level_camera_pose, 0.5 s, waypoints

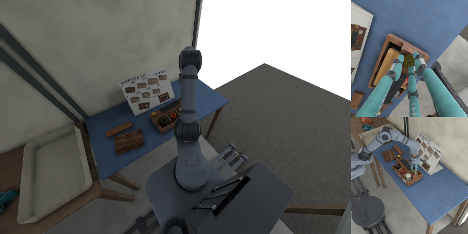R 71 649 701, 0 100 0, 95 0 31, 29. Base. Camera 808, 0 79 61, 100 0 0
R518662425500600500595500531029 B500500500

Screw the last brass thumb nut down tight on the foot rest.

R518662425500600500574500567040
